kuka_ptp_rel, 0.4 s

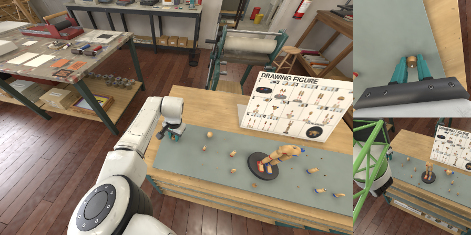R joints -64 69 95 72 -71 -79 18, 824 203 868, 0 0 -100, 48 88 0, 26. Torso joints 507. Base. Camera 518 194 1422, 62 -1 -79, -1 -100 0

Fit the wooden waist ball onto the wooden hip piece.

PTP_REL {A1 -0.94, A2 2.22, A3 -0.88, A4 8.79, A5 -0.66, A6 -4.01, A7 -3.04}
GRIP(0.2)
